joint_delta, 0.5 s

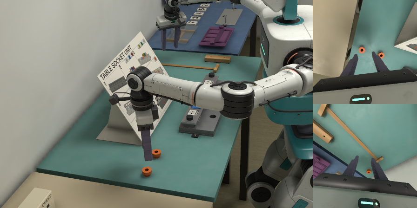R joints 103 67 -100 86 -101 91 84, 506 -507 98, 11 -25 -96, 92 40 0, 50. L joints 99 46 -97 77 -83 91 -139, 544 316 85, -1 0 -100, 19 -98 0, 56. Torso joints 330. Base. Camera 375 1555 965, 9 -87 -49, -100 -7 -7

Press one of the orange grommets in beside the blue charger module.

R462424483211489315143504 L477504493480486472515500 B500500500
